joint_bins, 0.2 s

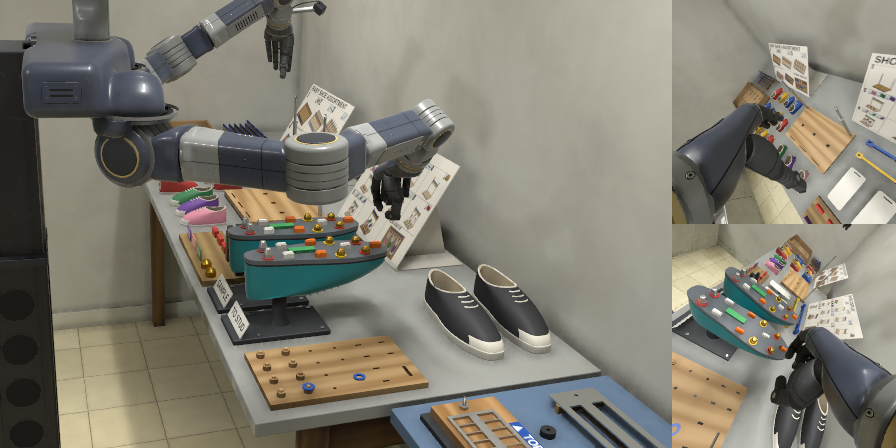R joints 36 93 -87 65 125 -76 -64, 551 -123 261, -1 2 -100, 0 100 2, 17, tips 17 24 106, 17 70 108, 6 43 74, -10 40 66, -21 39 60. L joints 56 100 -56 54 43 -104 53, 539 559 428, -1 0 -100, -34 -94 1, 96, tips 15 12 123, 21 -106 124, 4 -106 125, -13 -107 122, -28 -104 102. Torso joints 642. Base. Camera -42 -1451 753, 33 88 -33, 94 -33 6

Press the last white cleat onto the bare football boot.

131 135 130 117 133 115 119 47 128 128 128 128 128 128 128 128 128 128 128 128 128 128 128 127 130 128 126 128 128 127 255 128 128 128 128 128 128 128 128 128 128 128 128 128 128 128 125 128 128 128
